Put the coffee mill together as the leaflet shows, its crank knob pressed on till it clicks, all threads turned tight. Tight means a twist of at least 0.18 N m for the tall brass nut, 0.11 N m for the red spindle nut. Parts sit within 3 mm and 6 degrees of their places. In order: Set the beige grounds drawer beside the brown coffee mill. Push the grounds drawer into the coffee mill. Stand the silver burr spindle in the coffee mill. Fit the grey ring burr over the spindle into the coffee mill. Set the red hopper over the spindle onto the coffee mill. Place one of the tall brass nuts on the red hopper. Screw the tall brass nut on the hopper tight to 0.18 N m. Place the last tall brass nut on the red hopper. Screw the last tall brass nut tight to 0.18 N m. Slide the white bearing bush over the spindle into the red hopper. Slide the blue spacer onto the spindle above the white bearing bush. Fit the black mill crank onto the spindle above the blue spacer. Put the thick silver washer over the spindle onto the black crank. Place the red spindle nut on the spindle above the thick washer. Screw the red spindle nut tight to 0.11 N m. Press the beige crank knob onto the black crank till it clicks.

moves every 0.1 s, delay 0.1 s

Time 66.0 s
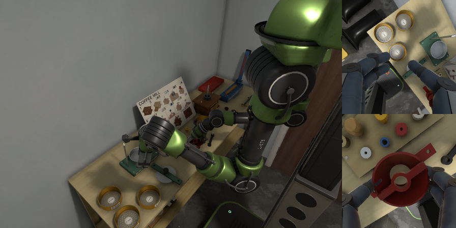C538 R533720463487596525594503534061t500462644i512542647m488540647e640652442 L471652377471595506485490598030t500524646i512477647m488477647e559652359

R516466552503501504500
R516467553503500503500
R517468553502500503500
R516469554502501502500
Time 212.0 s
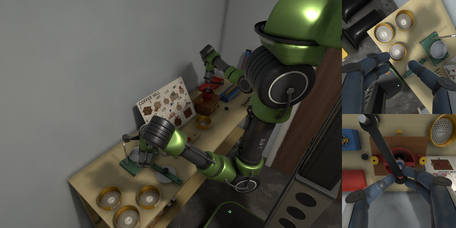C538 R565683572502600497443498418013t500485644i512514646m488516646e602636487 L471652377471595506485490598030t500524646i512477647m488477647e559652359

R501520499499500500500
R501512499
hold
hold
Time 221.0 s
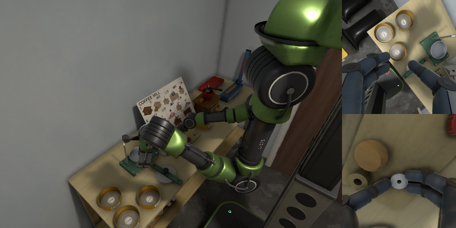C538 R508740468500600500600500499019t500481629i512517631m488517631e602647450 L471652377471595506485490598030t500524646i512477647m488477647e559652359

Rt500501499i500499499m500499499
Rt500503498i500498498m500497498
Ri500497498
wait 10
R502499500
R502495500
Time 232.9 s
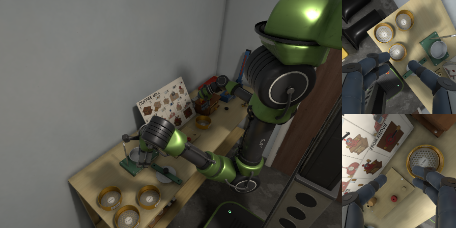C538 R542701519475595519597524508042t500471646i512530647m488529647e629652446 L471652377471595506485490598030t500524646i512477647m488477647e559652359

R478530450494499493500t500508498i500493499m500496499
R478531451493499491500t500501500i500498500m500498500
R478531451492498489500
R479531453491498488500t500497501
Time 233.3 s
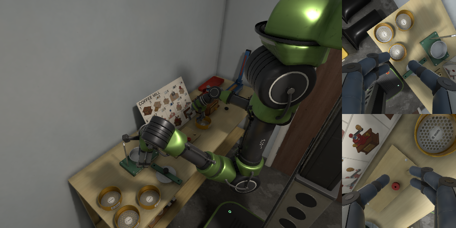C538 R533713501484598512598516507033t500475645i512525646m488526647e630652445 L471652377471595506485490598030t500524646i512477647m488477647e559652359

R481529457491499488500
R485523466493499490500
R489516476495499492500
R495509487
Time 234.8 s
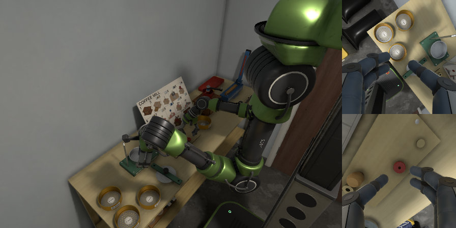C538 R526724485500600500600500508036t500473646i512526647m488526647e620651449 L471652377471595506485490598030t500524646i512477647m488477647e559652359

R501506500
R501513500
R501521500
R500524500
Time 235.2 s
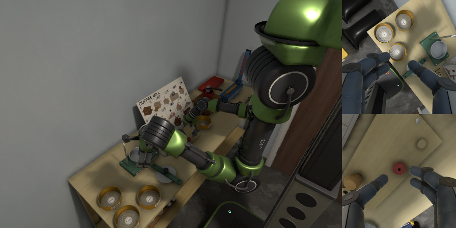C538 R526727485500600500600500509036t500473646i512526647m488526647e619651449 L471652377471595506485490598030t500524646i512477647m488477647e559652359

R501522500
R501518500
R501510500
hold
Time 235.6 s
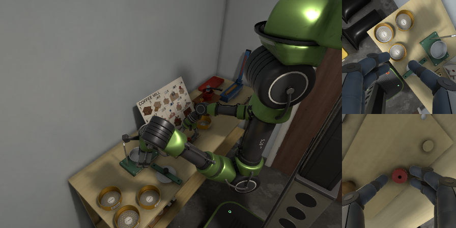C538 R526735485500600500600500508036t500473646i512526647m488526647e617651450 L471652377471595506485490598030t500524646i512477647m488477647e559652359

hold
hold
Rt500509500i500491500m500491500 L507500509500502501500t500495500i500505500m500505500
R501499499499500500500t500512500i500488500m500488500 L513500519501505502500
Rt500504500i500498500m500498500 L521501533501508504500t500495500i500505500m500506500
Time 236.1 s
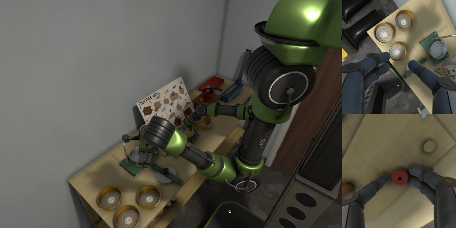C538 R526735485500600500600500508033t500475646i512524647m488524647e617651450 L471652378471595506485490598028t500523646i512478647m488478647e560652359

R501499500t500504499i500496499m500496499 L527502543502510505500t500495500i500505500m500506500
Rt500508496i500494497m500494497 L532503550502512505500t500495500i500505500m500506500
Rt500511496i500491497m500491497 L534503553503513505500t500495500i500505500m500506500
L534503554503513506500t500495500i500506500m500505500
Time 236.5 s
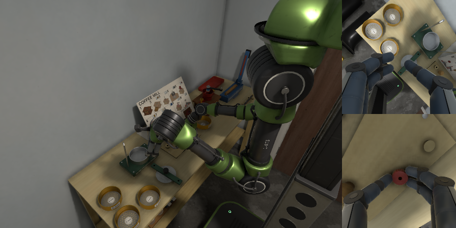C538 R526735485500600499600500508020t500481645i512519646m488519647e616651451 L479653392467594511497488599015t500517646i512484647m488485647e569652358

R501498501i500492498m500492498 L533503554503513506500t500497499i500503499m500503499
R503491505502500502500 L533504554503513506500t500493497i500505498m500505498
R506481512503500504500 L533505554503513505500t500498499i500502499m500502499
R513472523506499507500 L533506554503514505500t500496499i500504499m500504499
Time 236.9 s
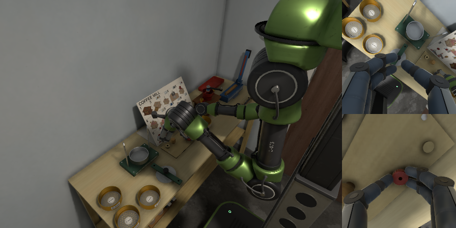C538 R526734486500600500600500508019t500482645i512518646m488518647e617651450 L491655411463591518513486598004t500511645i512489646m488490646e576651351

R518466534508498510500 L533506554503514505500t500494498i500505498m500505498
R522462542510497512500 L534507555503514506500t500492497i500506498m500506498
R523461545510497512500 L534508555503513506500t500504502i500497502m500497502
R523462546510498510500 L533509554503513505500t500506503m500495502
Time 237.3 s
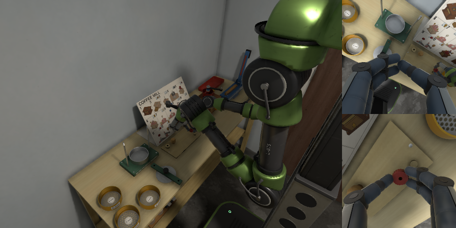C538 R531723496489599508599511511019t500482645i512518647m488518647e625652447 L502657430460588527530485594000t500505643i512494644m488495644e574650345

R522463547509498508500 L532509554503513505500i500496502
R522464548508498505500 L532509554503513505500
R523466548507498502500 L532510554503513505500
R523466549506498499500 L533510554503514505500
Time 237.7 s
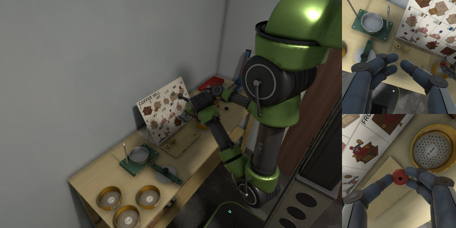C538 R539710513477596518597520515019t500482645i512518647m488518647e629652445 L514660450459584535545485588003t500511645i512490647m488490646e567651346

R523467549505498498500 L533510554503514505500
R522467550505498496500 L532510554503513506500
R523468550503498495500 L532511554503513506500
R523469551500498493500 L532512554503513505500
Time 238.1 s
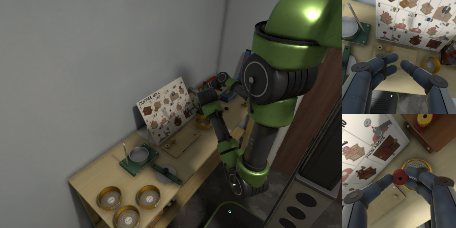C538 R547699531478595524597517519019t500482645i512518647m488518647e626652451 L525664469460580544560487579003t500511645i512490647m488490646e562652354

R523470552497498492500 L532512554503514505500
R523472553493498490500 L531513554502513505500
R522473554490497488500 L531513553502513505500
R522475552488497487500 L531514553502513505500
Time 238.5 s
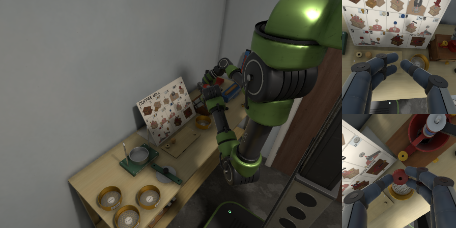C538 R555688550486597521597509522019t500482645i512518647m488518647e620649466 L537669488462577552572489568003t500511645i512490647m488490646e559652365

R520477549487497487500 L531514553503513505500
R517481538489498489500 L531515552503513505500
R512486527491499492500 L531515552503513505500
R507492513495499495500 L530515551503513505500
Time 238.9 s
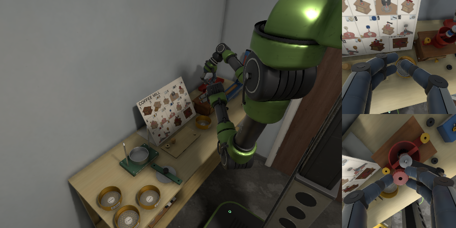C538 R563681567500600506597499525019t500482645i512518647m488518647e613638489 L548674508466573559582493556003t500511645i512490647m488490646e559650379

R503495505 L530515551502513505500
R501497500500500499500 L529515549502513505500
L527514546502512504500
R500499498 L521511537502509503500
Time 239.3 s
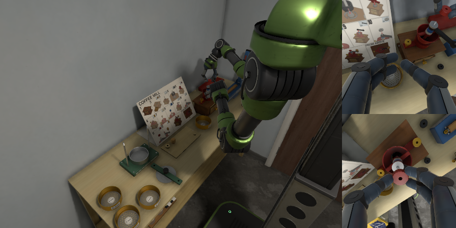C538 R565679571504600501597496526019t500482645i512518647m488518647e611634495 L559680526471569566590498543003t500511645i512490647m488490646e560645395

L514507526502507502500
Rt500508497i500491497m500491497 L507503514
hold
hold
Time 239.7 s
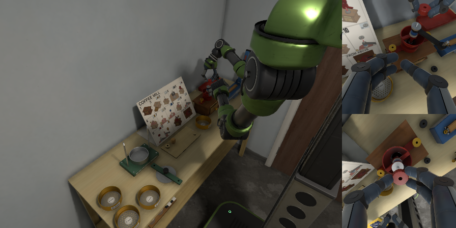C538 R565679571504600501597496525019t500482645i512518647m488518647e611634495 L565683537475567570594500534003t500511645i512490647m488490646e561640405

L500498498500500500500
hold
hold
hold
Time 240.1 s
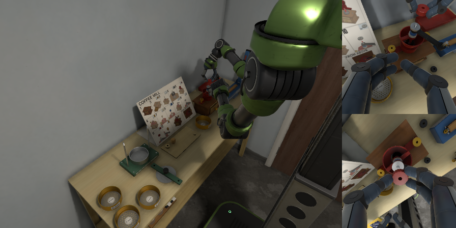C538 R565679571504600501597496525019t500482645i512518646m488518646e611634495 L566683537475567570594500534003t500511645i512490647m488490646e561640406

hold
hold
R499498497 L499499497
hold
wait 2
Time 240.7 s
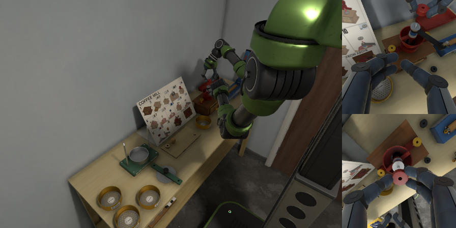C538 R565679571504600501597496525019t500482645i512518646m488518646e611634494 L565683537475567570594500534003t500511645i512490647m488490646e561640405

hold
R500509499498500500500 L498505505
R500518499497500500500 L496511511
R500523500497500500500 L494516517
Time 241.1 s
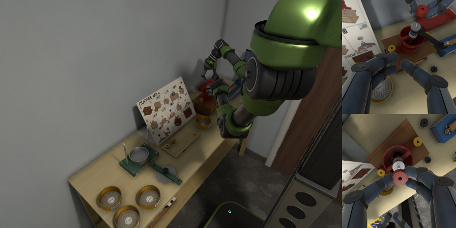C538 R564681570504600500597496525019t500482645i512518646m488518646e611634495 L565685538475567570594500534003t500511645i512490647m488490646e561640406

R500520500 L493518519
R500512499 L493516517
R500504498500500500500 L494513513
L496508507
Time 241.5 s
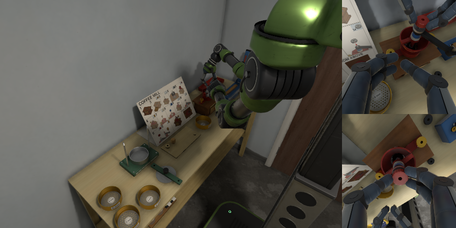C538 R564688571504600497597496525019t500482645i512518646m488518646e611633496 L563691545475567570594500534003t500511645i512490647m488490646e560634414

hold
hold
hold
hold
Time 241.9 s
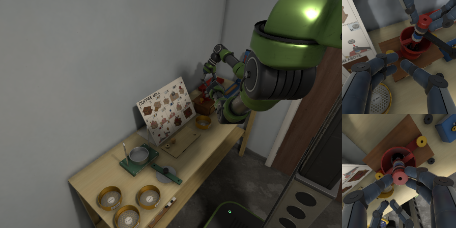C538 R564687571504600497597496526019t500482645i512518646m488518646e611633496 L562693547475567570594500534003t500511645i512490647m488490646e560631418

hold
R500501499500505500500
R500502499500511500500
R501502498500517500500
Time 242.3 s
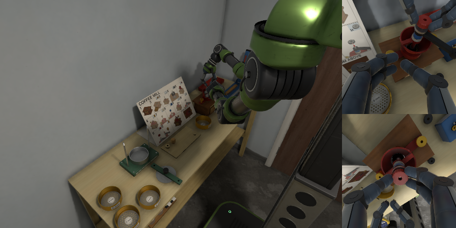C538 R564688571504600497597496522019t500482645i512518646m488518646e611633496 L562693547475567570594500534003t500511645i512490647m488490646e560631418

R501500498500520500500
R501500498500522500500
R500500499500522500500
R500500499500523500500
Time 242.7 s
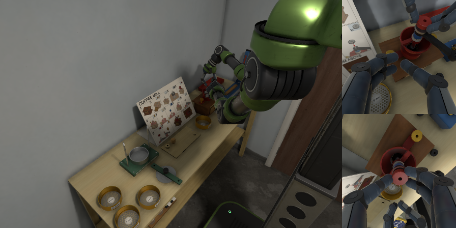C538 R564688571504600496600496498019t500482645i512518646m488518646e612636493 L562693547475567570594500534003t500511645i512490647m488490646e560631418

R500500499501522500500
R500500498501520500500
R500500498500517500500
R500500498500511500500
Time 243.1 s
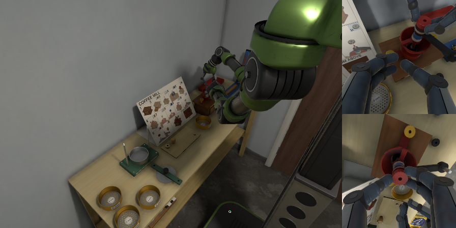C538 R564688571503600496596496472019t500482645i512517646m488518646e613638489 L562693547475567570594500534003t500511645i512490647m488490646e560631418

hold
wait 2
Rt500506498i500494498m500494498
Rt500502499i500498499m500498499
Rt500499500i500501500m500501500
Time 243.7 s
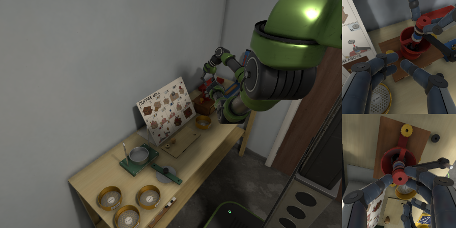C538 R564688571502600495594496466020t500481645i512518646m488518646e613639488 L562693547475567570594500534003t500511645i512490647m488490646e560631418

Rt500498500i500502500m500502500
Rt500497500i500503500m500503500
Rt500496500i500504500m500504500
Rt500495500i500506500m500506500
Rt500495500
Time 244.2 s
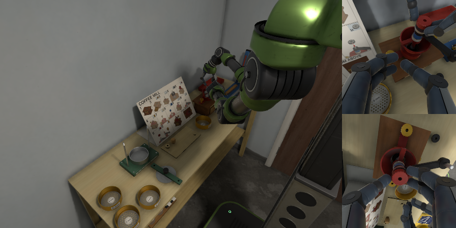C538 R564689571502600495594496466027t500477645i512522646m488522647e613639488 L562693547475567570594500534003t500511645i512490647m488490646e560631418

hold
Rt500498501
R500499497
R499500491503500501500
R499501484505501502500
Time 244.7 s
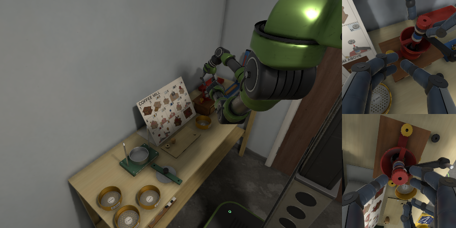C538 R564688571502600495594496466036t500473645i512526646m488526647e613639488 L562693547475567570594500534003t500511645i512490647m488490646e560631418

R505501481
R511499484
R514499498501500501500
R513499514
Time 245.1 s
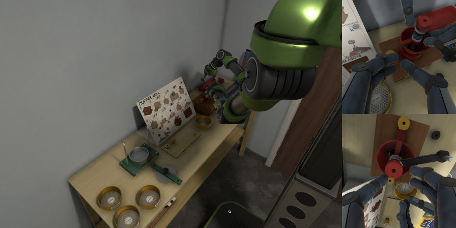C538 R565689566501600500594499465036t500473646i512526646m488526647e616643481 L562693547475567570594500534003t500511645i512490647m488490646e560631418

R511500524
R511500529
R503500525t500506499
R492499518t500506498
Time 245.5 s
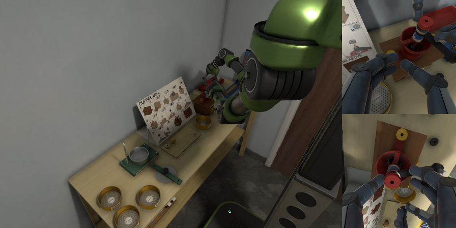C538 R569689572500600500594500465040t500468646i512526646m488526647e616641485 L561693547475567570594500534003t500511645i512490647m488490646e560631418

R482498511t500502499
R478497504
R480497492 L499498497
R484499479
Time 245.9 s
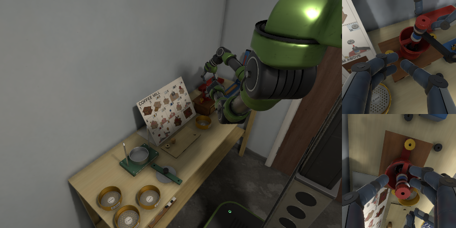C538 R565689578500600500594500465035t500474645i512526646m488526647e613637491 L562693547475567570594500534003t500511645i512490647m488490646e560631418

R488499471t500499501
R489500467
R499499473500500500500m500492499
R508499478
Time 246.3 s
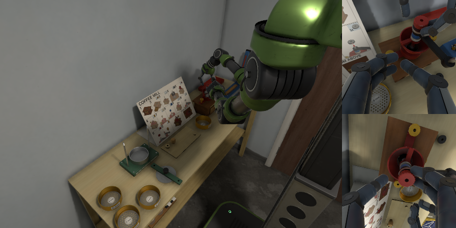C538 R561689571500600500594500465039t500473646i512530647m488529647e612640485 L562693547475567570594500534003t500511645i512490647m488490646e560631418

R518499486i500494500m500499500
R523499493i500498500
R521499506m500501500
R516500517
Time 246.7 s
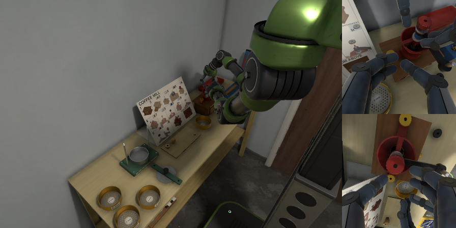C538 R565689565500600500594500465036t500473646i512526647m488525647e616643480 L562693547475567570594500534003t500511645i512490647m488490646e560631418

R512499525
R510499528
R502500525t500506498
R491499518t500506498
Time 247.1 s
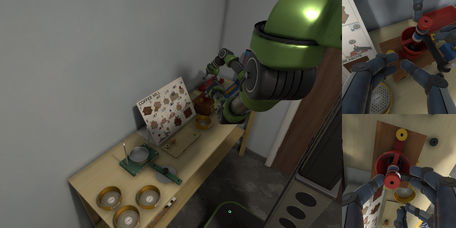C538 R569689572500600500594500466040t500468647i512526647m488526647e616641485 L562693546475567570594500534003t500511645i512490647m488490646e560631418

R482498511t500502499
R479498504
R480498492t500499501
R485499479
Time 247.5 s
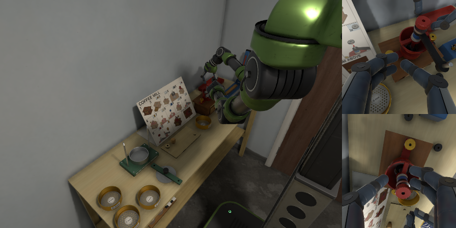C538 R565689578500600499594500465035t500474645i512526647m488526647e613637491 L562693547475567570594500534003t500511645i512490647m488490646e560631418

R488499471
R489499467
R498498473m500492499
R508499478m500496499
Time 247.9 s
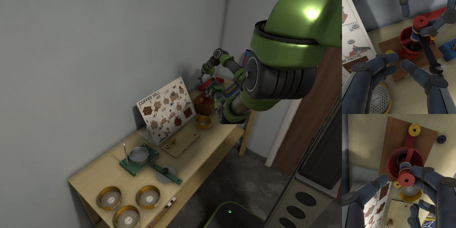C538 R561689571500600500594500465040t500473646i512530647m488529647e612640485 L562693547475567570594500534003t500511645i512490647m488490646e560631418

R518500486i500494499m500499500
R523500493i500498500
R521499506m500501500
R517499517
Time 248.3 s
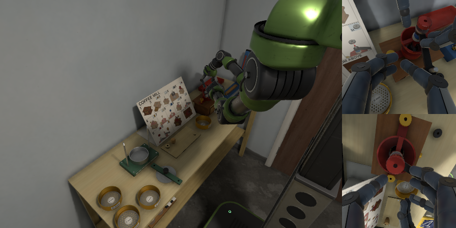C538 R564689565500600500594500465036t500473646i512526647m488525647e616643480 L562693547475567570594500534003t500511645i512490647m488490646e560631418

R512499525
R510499528
R502499525t500507499
R491499518t500507498
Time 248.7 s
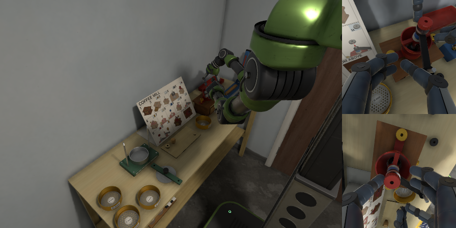C538 R569689572500600500594500466041t500468646i512526647m488526646e616641485 L562693546475567570594500534003t500511645i512490647m488490646e560631418

R482498511t500502499
R478498504
R480498492
R485499479
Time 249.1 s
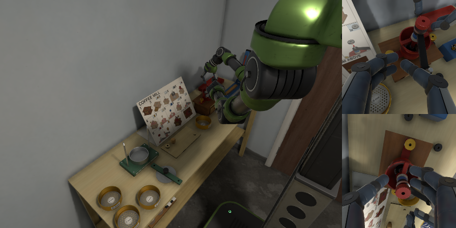C538 R565689578500600499594500465035t500474645i512526647m488526646e613637491 L562693547475567570594500534003t500511645i512490647m488490646e560631418

R488499470
R489499467
R498499473m500492499
R507499481m500496500
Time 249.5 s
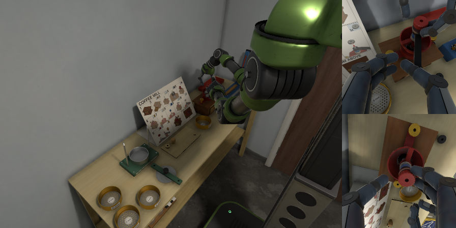C538 R561689570500600500594500465039t500474645i512530648m488529647e612640485 L562693547475567570594500534003t500511645i512490647m488490646e560631418

R513499499i500494498m500499500
R513499514i500497499
R509499517i500499500
hold
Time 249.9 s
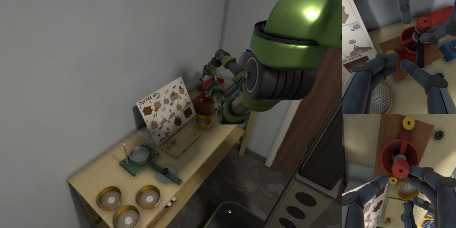C538 R563689568500600500594500465035t500474645i512526646m488525647e614641483 L562693546475567570594500534003t500511645i512490647m488490646e560631418

hold
hold
hold
hold
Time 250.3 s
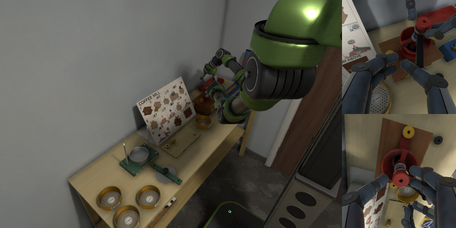C538 R564689571500600500594500465035t500474645i512526647m488526647e614640485 L562693547475567570594500534003t500511645i512490647m488490646e560631418

hold
R505499486
R510498477
R513498486
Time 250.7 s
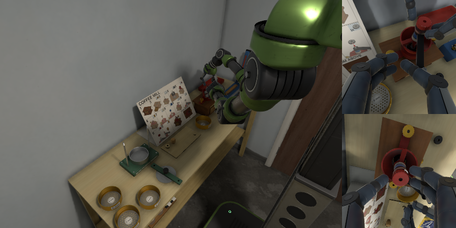C538 R565689570500600500594500465035t500474645i512526647m488526647e614641484 L562693547475567570594500534003t500511645i512490647m488490646e560631418

R512498506
R512499522
R511499528t500503500
R503499525
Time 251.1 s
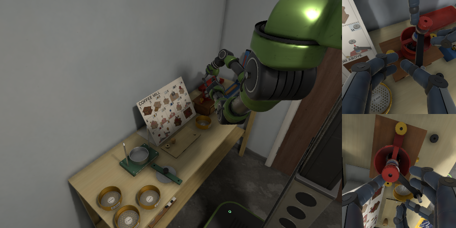C538 R568689569500600500594500466041t500468646i512526647m488526647e616642483 L562692546475567570594500534003t500511645i512490647m488490646e560631418

R491499518t500506500
R482498511t500502500
R478498505
R480498492t500499500
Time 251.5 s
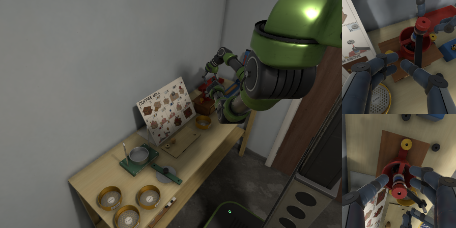C538 R567689577500600499594500465035t500474646i512526647m488526647e614638490 L562693547475567570594500534003t500511645i512490647m488490646e560631418

R485498479
R488499470
R489499467500500501500
R498499473m500492499
